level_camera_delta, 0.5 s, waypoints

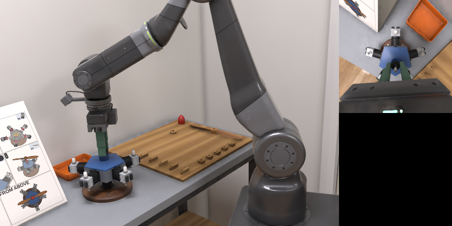R -211 479 1093, -2 100 0, 3 0 100, 25. Base. Camera 1424, -2 33 94, 100 6 0

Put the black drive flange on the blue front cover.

R500501500500500500512 B500500500
